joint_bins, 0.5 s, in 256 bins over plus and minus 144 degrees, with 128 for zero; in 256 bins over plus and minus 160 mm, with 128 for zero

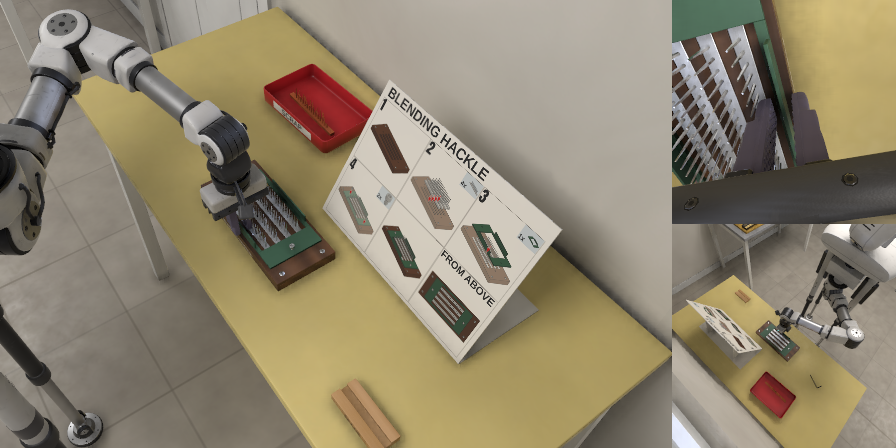R joints -53 102 90 130 82 83 13, 601 -81 48, 1 1 -100, -100 0 -1, 15. Torso joints 558. Base. Camera 298 -818 1008, 37 51 -78, 81 -58 0

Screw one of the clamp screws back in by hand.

135 133 125 121 122 130 113 34 128 128 128 128
